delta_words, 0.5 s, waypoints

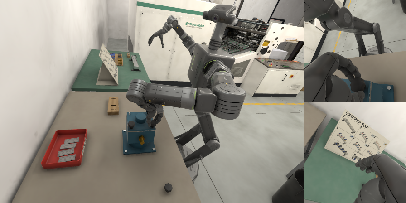R 71 275 1328, 0 100 0, -100 0 2, 96, tips 15 -12 123, 21 106 124, 4 106 125, -13 107 122, -28 104 102. L 64 458 528, -1 100 1, -71 0 -70, 24, tips 14 -27 124, 23 -66 125, 5 -65 125, -10 -43 56, -22 -42 51. Base. Camera 641, 7 54 84, 99 -13 0

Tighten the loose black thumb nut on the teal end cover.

R right 0 tipaway 0 L right 1 cw 39 open 1t500501500i500499500m500499500r500500500l500500500 B499499500
